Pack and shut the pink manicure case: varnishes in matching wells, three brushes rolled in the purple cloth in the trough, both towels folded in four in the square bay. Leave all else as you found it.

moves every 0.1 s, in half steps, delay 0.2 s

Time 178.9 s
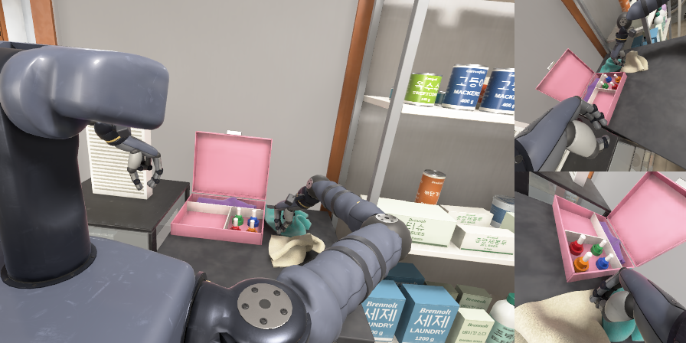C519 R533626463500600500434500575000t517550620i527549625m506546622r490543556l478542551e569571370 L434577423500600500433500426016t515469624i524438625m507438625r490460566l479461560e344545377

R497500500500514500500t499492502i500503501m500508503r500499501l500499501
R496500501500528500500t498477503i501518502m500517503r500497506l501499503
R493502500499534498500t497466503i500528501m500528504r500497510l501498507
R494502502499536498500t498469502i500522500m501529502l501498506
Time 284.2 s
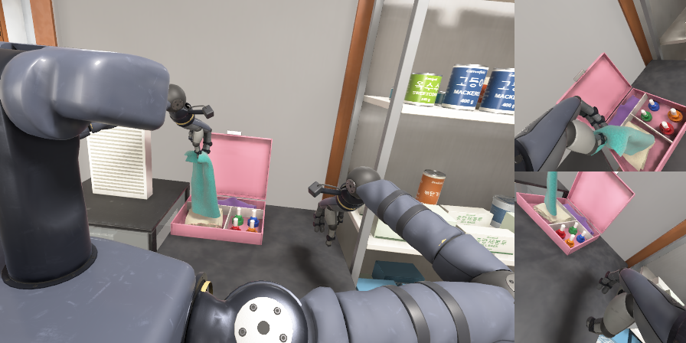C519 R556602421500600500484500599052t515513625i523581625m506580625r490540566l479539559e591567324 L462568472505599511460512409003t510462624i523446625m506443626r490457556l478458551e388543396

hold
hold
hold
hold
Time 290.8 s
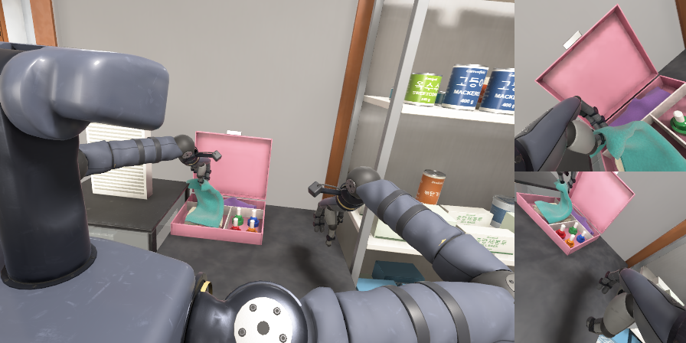C519 R556602421500600500484500599052t515513625i523581625m506580625r490540566l479539559e591567324 L460602495504597523483523404002t509462623i523446624m506442626r490457556l478458551e399562402

hold
L498500501
hold
hold
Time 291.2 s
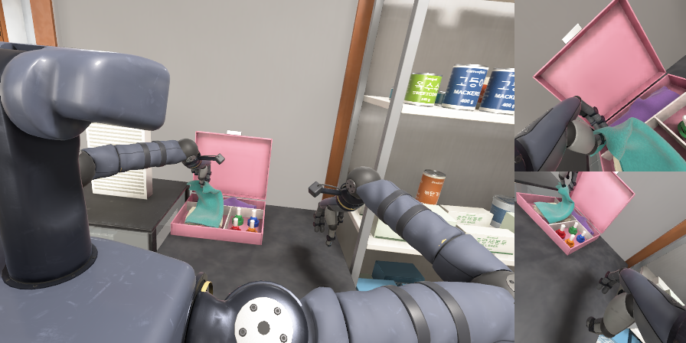C519 R556602421500600500484500599052t515513625i523581625m506580625r490540566l479539559e591567324 L460604497503597524487524404002t509462623i523446624m506442626r490457556l478458551e401563402

hold
L502504489497500500500
L504510475494500499500
L504512470493500500500
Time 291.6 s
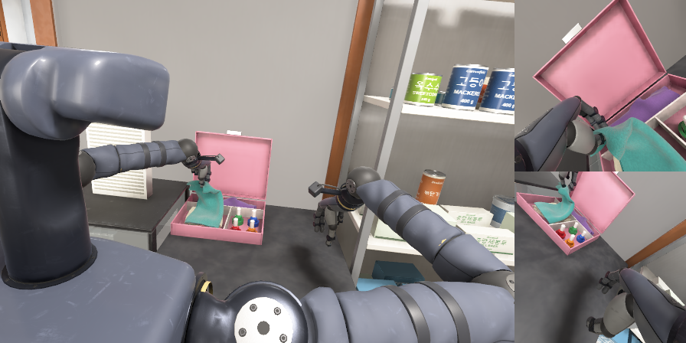C519 R556602421500600500484500599052t515513625i523581625m506580625r490540566l479539559e591567324 L460604497503597523487523404002t509462623i523446624m506442626r490457556l478458551e400563402

L504512470494500502500e487490499
L505512472494500502500e489490498
L505514472493500500500e490494500
L505518472
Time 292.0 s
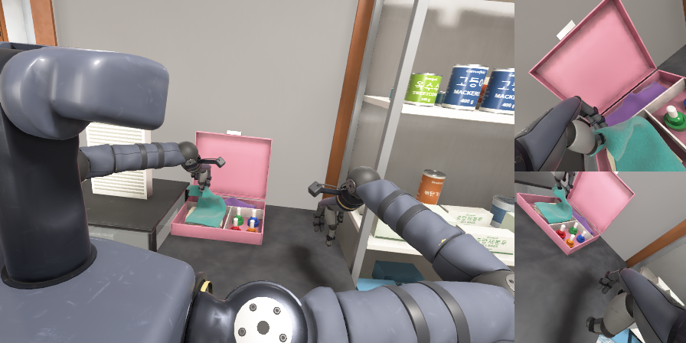C519 R556602421500600500484500599052t515513625i523581625m506580625r490540566l479539559e591567324 L461607490503598519486519403002t509462623i523446624m506442626r490457556l478458551e397561402

L503520473496502501500
L504520475496502501500
L504520475496502501500
L504522475
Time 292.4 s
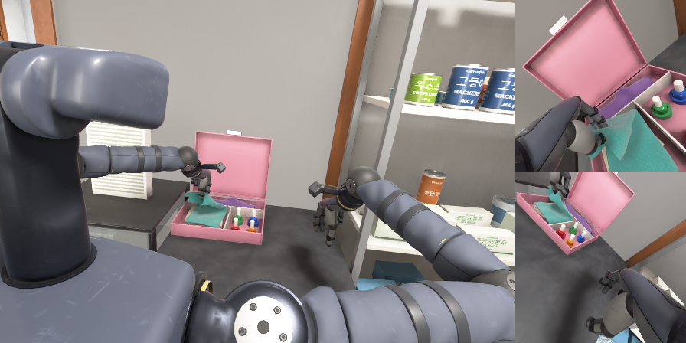C519 R556602421500600500484500599052t515513625i523581625m506580625r490540566l479539559e591567324 L462611484503599516486516402002t509462623i523446624m506442626r490457556l478458551e394561402

L504522478497500502500
L505522482496500501500
L504522485
L502522486
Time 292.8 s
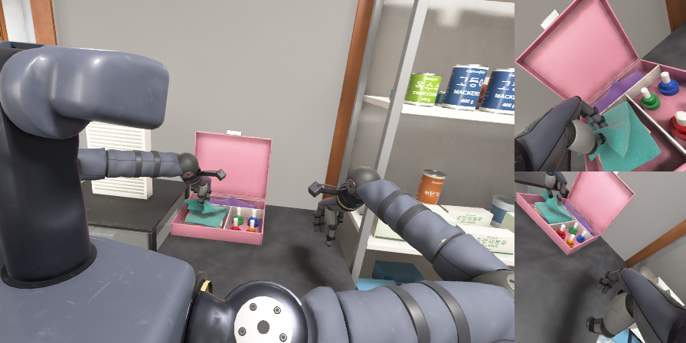C519 R556602421500600500484500599052t515513625i523581625m506580625r490540566l479539559e591567324 L463616480502599513485513402002t509462623i523447624m506442626r490457556l478458551e393562402

L501520487
L501520487498500501500
L500520490
L501514494
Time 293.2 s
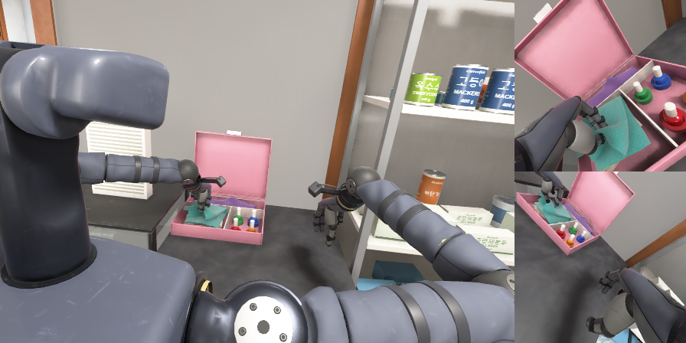C519 R556602421500600500484500599052t515513625i523581625m506580625r490540566l479539559e591567324 L464621477502599512485513402002t509462623i523447624m506442626r490457556l478458551e392564403

L500506497
hold
hold
L503500498497488500500
L508502497497478500500e530494501
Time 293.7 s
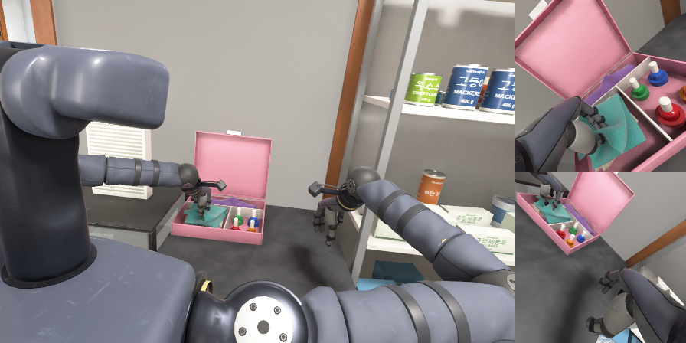C519 R556602421500600500484500599052t515513625i523581625m506580625r490540566l479539559e591567324 L464622476502599512485512402002t509462623i523447624m506443626r490457556l478458551e391565403

L510504498497480500500e529494499
L508506497496488501500
L502508499496494501500
L500510500
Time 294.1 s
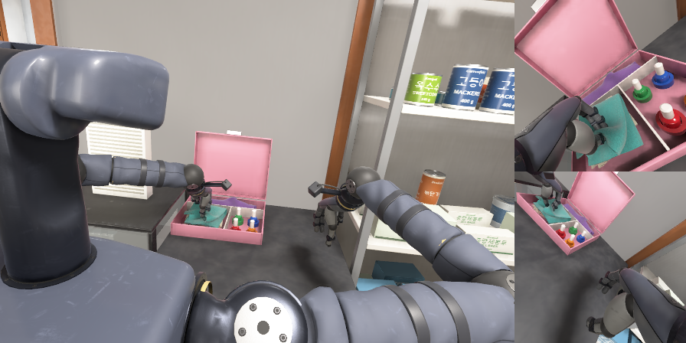C519 R556602421500600500484500599052t515513625i523581625m506580625r490540566l479539559e591567324 L465623475501599510497510401002t509462623i523447624m506443626r490457556l478458551e397564403

L500508500
hold
hold
hold
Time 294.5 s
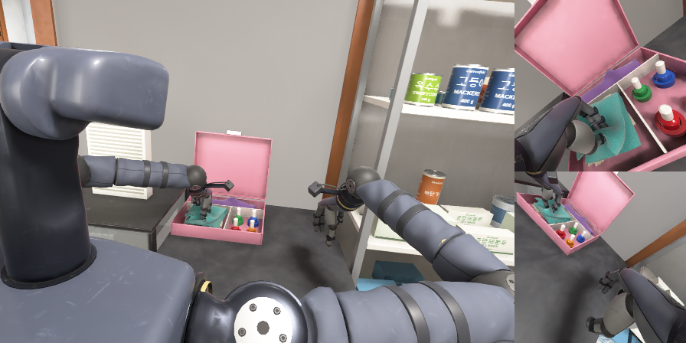C519 R556602421500600500484500599052t515513625i523581625m506580625r490540566l479539559e591567324 L466624475500600509499509400002t509462623i523447624m506443626r490457556l478458551e398565403

hold
Li499510496
L499502498t507487495i500502499m500506496r500500502l501501501
Lt506507500i501487501m501491499r500502506l501501503
L500500497t506521501i500481501m500481500r500502505l501503506
L500500497t505524501i500478500m500480500r500502507l501502506
L499500498t503522500i499480500m500482500
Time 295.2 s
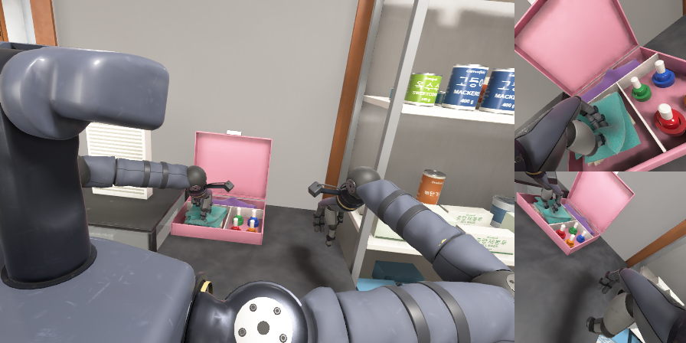C519 R556602421500600500484500599052t515513625i523581625m506580625r490540566l479539559e591567324 L466624475500600509499509400018t514468623i524437625m506435625r490459561l479460554e397565403

L499500498t501510500i499485500m500488500r500500502l500500502
L499498498t500501500i500490499m500493500r500500501l500500502
Ll500500501
L499496498t499490500i500502500m500501500
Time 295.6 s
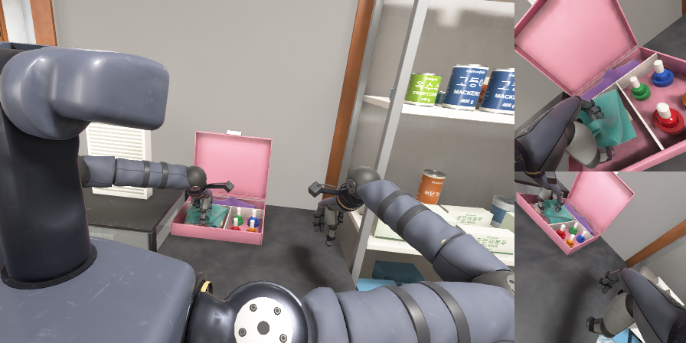C519 R556602421500600500484500599052t515513625i523581625m506580625r490540566l479539559e591567324 L466624474500600509499509400057t516488624i523416625m506416625r490460565l479461559e397565403

L500496497t500483498i500509501m500507499r500499498l500499498
L500492497t501476495i500514500m500512498r500500497l501500497
L499486496t502478494i500513499m500512498l501500497
L499480496t501490498m500508499r500500497l501500498
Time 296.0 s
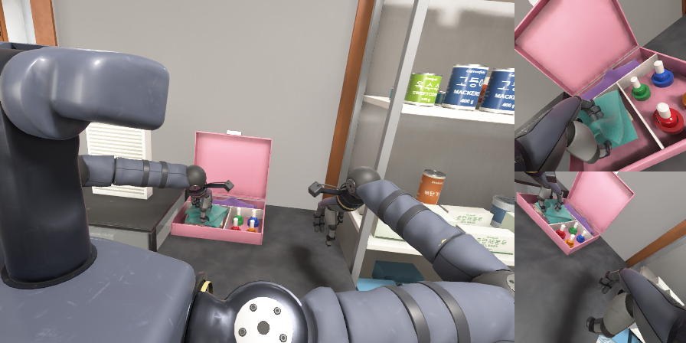C519 R556602421500600500484500599052t515513625i523581625m506580625r490540566l479539559e591567324 L466623474500600509499509400033t516471622i523423625m506422624r490460564l479461558e397564403

L500466493t500501502i500503500m500503501r500500497l500500498
L500452490t499506503l500500498
L498442480t499506503i500500501r500500497l500500498e488464494
L498440472l500499498e487458492
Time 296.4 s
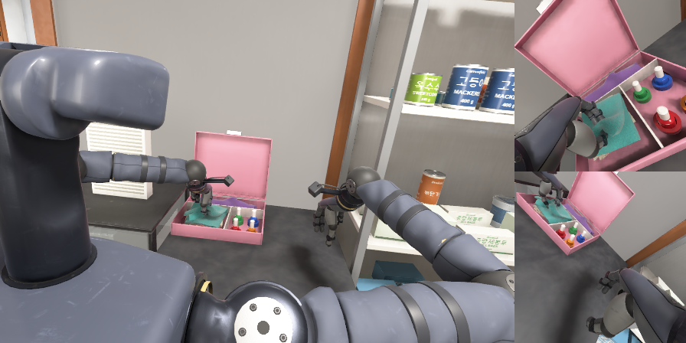C519 R556602421500600500484500599052t515513625i523581625m506580625r490540566l479539559e591567324 L466616472500600509499509400019t516463622i523430624m506429624r490460561l479461555e395561402

L498460480t499514502i501497501m500498501r500500504l500500503
L500486493t500518501i501492500m500492501
hold
Li500495500r500500502l500500502
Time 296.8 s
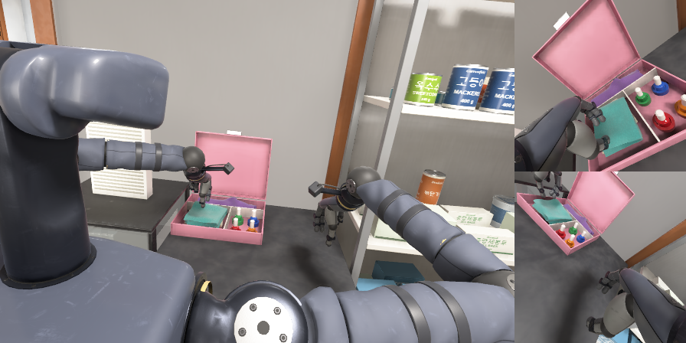C519 R556602421500600500484500599052t515513625i523581625m506580625r490540566l479539559e591567324 L465608468500600509499509400035t515476624i524427625m506427625r491460563l479461556e393555401

Lt500503500r500500502l500500502
hold
hold
Rt506503500i501505500m500501501 Ll500500501
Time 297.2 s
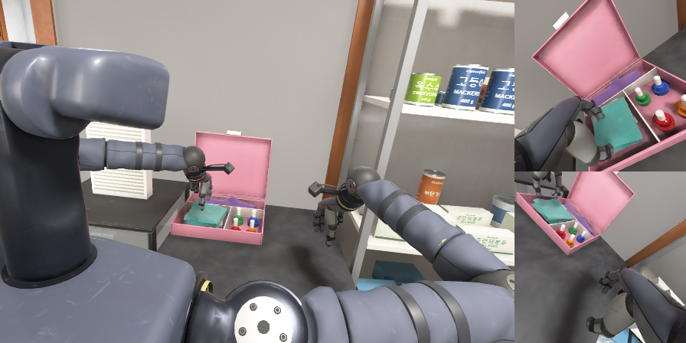C519 R556602421500600500484500599052t515513625i523581625m506580625r490540566l479539559e591567324 L465608469500600509499509400048t515485624i524422625m506421625r491460565l479461559e393555401

Rt533520497i501516499m500512501r500499508l500500502
Rt551543484i502541489m499535501r498512538l499500516
Rt546562467i502551478m499555490r492557553l492524541
Rt515568455i501538479m498552480r493599525l481566535
Rt488552464i501519485m498531482r495590493l480580508
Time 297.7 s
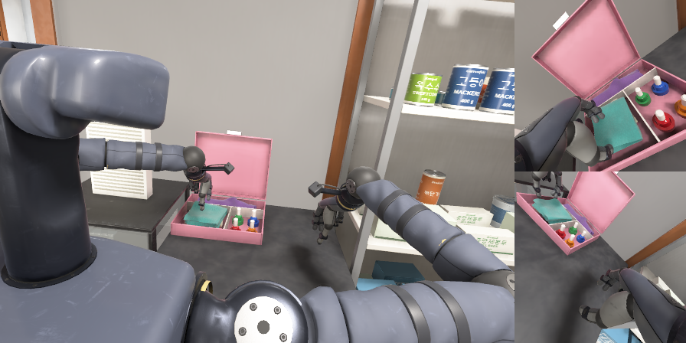C519 R556602421500600500484500599052t559541617i525610621m506605628r489543592l479538570e591567324 L465608469500600509499509400048t515485624i524422625m506421625r491460565l479461560e393555401

Rt487526481i500507494m499513490r500540485l487552491
Rt492507496i499500500m500506495r500509492l497519488
Rt499491507i493476518m499479513r500489508l500501498
Rt492477513i491443527m499431515r502451515l502481510
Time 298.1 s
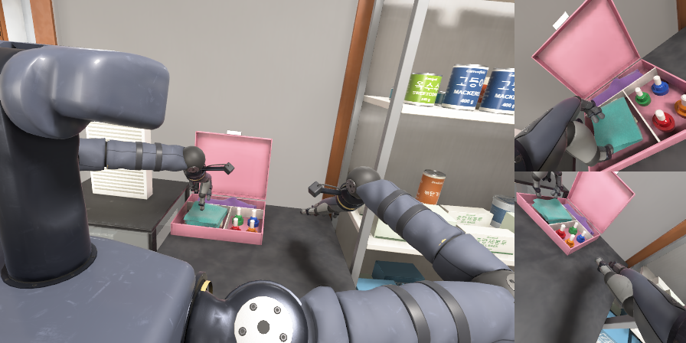C519 R556602421500600500484500599028t561601575i526640601m504648608r483637605l459616592e591567324 L465608469500600509499509400048t515485624i524422625m506421625r491460565l479461560e393555401

Rt481464511i493421519m501402483r506412492l512440507
Rt468457500i497437506m503424454r506420459l517426476
Rt472465495m502466457r502456448l514447459
Rt482479494i501489498r501489471l508482466
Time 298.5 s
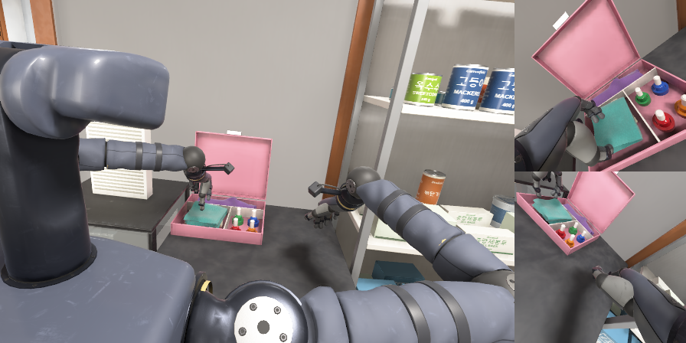C519 R556602421500600500484500599000t546574589i516572629m504560610r490564611l467574604e591567324 L465608469500600509499509400048t515485624i524422625m506421625r491460565l479461560e393555401

Rt491490497i500498500m500498493r501499490l503498488
Rt496497497i500497499m500500496r500500496l501500495
R490498507503500500500t498498498i500496499 L491494487
R474494518506502501500t499499498i500497499r500500498l500501497 L477484467497502500500
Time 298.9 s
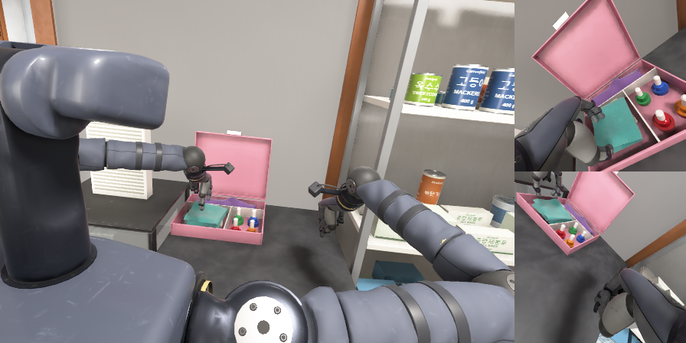C519 R556602421500600500484500599000t522545582i517552626m506543576r490540569l477538563e591567324 L465608469500600509499509400048t515485624i524422625m506421625r491460565l479461560e393555401

R455490529508504501500 L464476449497504500500
R442488536511504502500 L454470435497504500500
R437488542513504501500e487474541 L449468428496504501500e429468476
R435488543514506502500e483470546 L450468425496504501500e430472474
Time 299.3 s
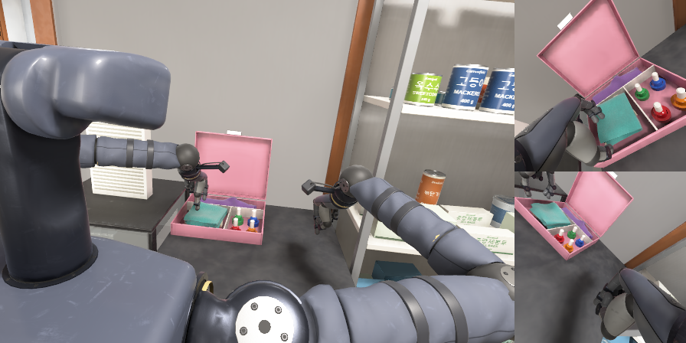C519 R549600426499600504486496599000t521544580i517548625m506544575r490540566l477539560e589564330 L460605460501600508497508400048t515485624i524422625m506421625r491460565l479461560e382551399

R433490547514506502500 L448474429496504501500e432478472
R431494551513506501500 L443480437e432484470
R428498558513506501500 L440486442498502501500e434490468
R427500559513506501500 L439492445e437494466
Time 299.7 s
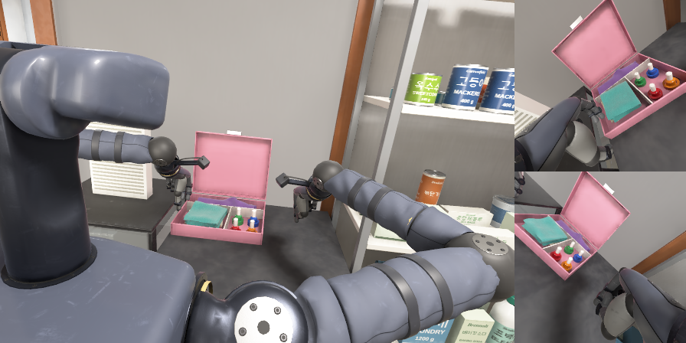C519 R535598436498599514490486598000t521544580i517548625m506544575r490540566l477539560e585558342 L449598445501600506494506400048t515485624i524422625m506421625r491460565l479461560e367546393

R425500557513506501500 L440492447
R428498558513506501500 L442494448
R429500560513504501500 L443494450
R431504561510504500500 L445496450
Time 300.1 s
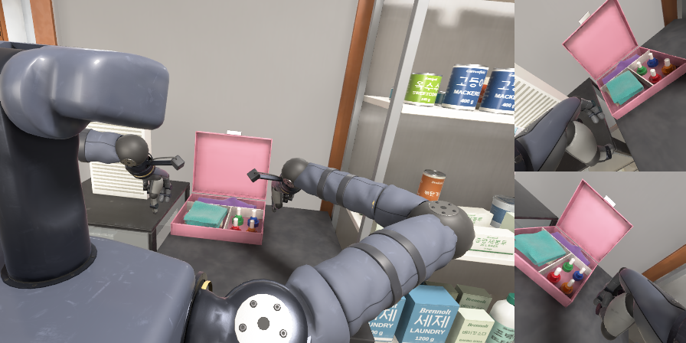C519 R519598449499597523494477597000t521544580i517548625m506544575r490540566l477539560e576554358 L436596433501600506493506400048t515485624i524422625m506421625r491460565l479461560e353546385

R433506564510506500500 L448496451
R436506565510506500500e437498564 L451498451
R437508567510504500500e435498558 L454500452
R437506567510504500500 L455500453
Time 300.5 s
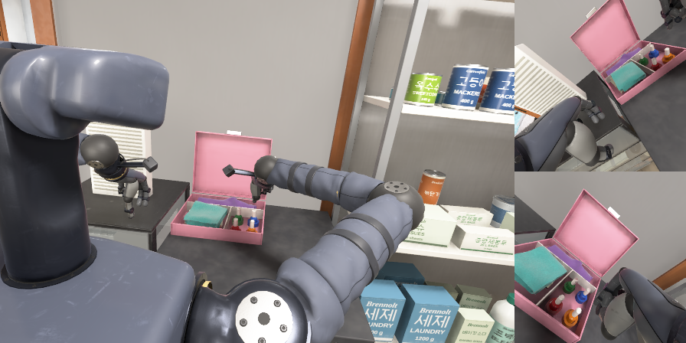C519 R504599464499596530498470596000t521544580i517548625m506544575r490540566l477539560e563553372 L424595422501600506493506400048t515485624i524422625m506421625r491460565l479461560e341548376

R442508560510504500500 L458500458
R452506551509504499500 L465500464
R470504534 L478500476
R488500514503500500500 L492500489
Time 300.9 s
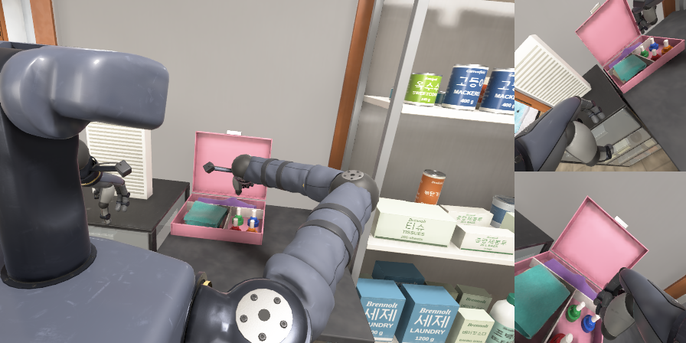C519 R491600477500593536501464593000t521544580i517548625m506544575r490540566l477539560e549555383 L415596413501600506493506400048t515485624i524422625m506421625r491460565l479461560e332551367

hold
hold
hold
R500500500 L498500501 B505500500
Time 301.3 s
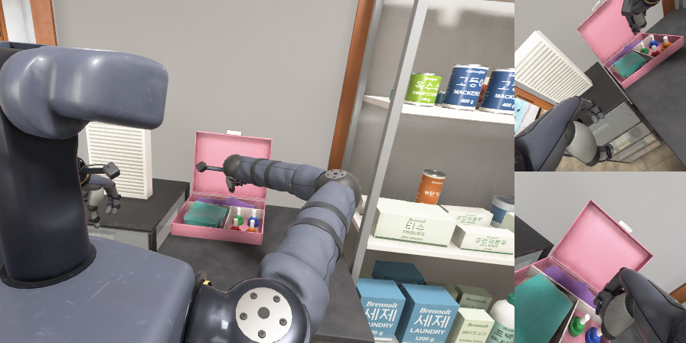C519 R489601480500593537501463593000t521544580i517548625m506544575r490540566l477539560e547556384 L413596410500600505493505400048t515485624i524422625m506421625r491460565l479461560e331552366

B516500500
B526500499
B526500496
B516500496
